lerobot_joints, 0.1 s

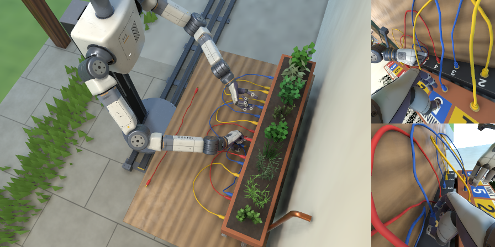R joints 39 28 -43 59 86 -35 -111, 708 -198 31, 71 -4 -71, 5 100 0, 3, tips 18 33 106, 18 58 108, 7 45 62, -10 43 56, -22 42 50. L joints 46 15 -60 81 16 -38 -79, 707 -18 169, 99 4 -16, 6 83 55, 27, tips 15 -26 124, 24 -68 125, 6 -68 125, -10 -40 66, -21 -39 59. Torso joints 780. Base. Camera 746 -736 1422, -23 37 -90, 94 32 -10
{"right_j1.pos": 38.6, "right_j2.pos": 27.9, "right_j3.pos": -43.4, "right_j4.pos": 59.5, "right_j5.pos": 86.3, "right_j6.pos": -34.5, "right_j7.pos": -110.8, "right_grip.pos": 3, "right_thumb_x.pos": 17.6, "right_thumb_y.pos": 33.4, "right_thumb_z.pos": 106.4, "right_index_x.pos": 18.2, "right_index_y.pos": 57.9, "right_index_z.pos": 108.4, "right_middle_x.pos": 6.7, "right_middle_y.pos": 44.8, "right_middle_z.pos": 62.1, "right_ring_x.pos": -10.1, "right_ring_y.pos": 42.9, "right_ring_z.pos": 55.9, "right_little_x.pos": -21.9, "right_little_y.pos": 42.0, "right_little_z.pos": 50.5, "left_j1.pos": 45.8, "left_j2.pos": 15.1, "left_j3.pos": -60.2, "left_j4.pos": 80.8, "left_j5.pos": 15.9, "left_j6.pos": -37.9, "left_j7.pos": -78.7, "left_grip.pos": 28, "left_thumb_x.pos": 14.7, "left_thumb_y.pos": -26.0, "left_thumb_z.pos": 124.1, "left_index_x.pos": 23.8, "left_index_y.pos": -67.6, "left_index_z.pos": 125.2, "left_middle_x.pos": 6.0, "left_middle_y.pos": -67.6, "left_middle_z.pos": 125.0, "left_ring_x.pos": -9.5, "left_ring_y.pos": -40.4, "left_ring_z.pos": 65.7, "left_little_x.pos": -20.9, "left_little_y.pos": -38.6, "left_little_z.pos": 59.1, "t1.pos": 780.3, "forward.pos": 0.0, "left.pos": 0.0, "turn_left.pos": 0.0}

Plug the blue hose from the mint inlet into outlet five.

{"right_j1.pos": 41.0, "right_j2.pos": 26.3, "right_j3.pos": -43.1, "right_j4.pos": 55.1, "right_j5.pos": 88.3, "right_j6.pos": -37.8, "right_j7.pos": -113.7, "right_grip.pos": 0, "right_thumb_x.pos": 17.6, "right_thumb_y.pos": 38.4, "right_thumb_z.pos": 103.4, "right_index_x.pos": 19.3, "right_index_y.pos": 50.9, "right_index_z.pos": 105.0, "right_middle_x.pos": 6.7, "right_middle_y.pos": 44.8, "right_middle_z.pos": 62.0, "right_ring_x.pos": -10.6, "right_ring_y.pos": 42.5, "right_ring_z.pos": 55.6, "right_little_x.pos": -21.6, "right_little_y.pos": 42.0, "right_little_z.pos": 50.5, "left_j1.pos": 45.8, "left_j2.pos": 15.1, "left_j3.pos": -60.2, "left_j4.pos": 80.9, "left_j5.pos": 15.8, "left_j6.pos": -38.0, "left_j7.pos": -78.7, "left_grip.pos": 28, "left_thumb_x.pos": 14.5, "left_thumb_y.pos": -25.6, "left_thumb_z.pos": 123.9, "left_index_x.pos": 23.8, "left_index_y.pos": -67.7, "left_index_z.pos": 125.1, "left_middle_x.pos": 6.1, "left_middle_y.pos": -67.7, "left_middle_z.pos": 124.8, "left_ring_x.pos": -9.6, "left_ring_y.pos": -40.5, "left_ring_z.pos": 65.6, "left_little_x.pos": -20.7, "left_little_y.pos": -38.7, "left_little_z.pos": 58.6, "t1.pos": 780.3, "forward.pos": 0.0, "left.pos": 0.0, "turn_left.pos": 0.0}
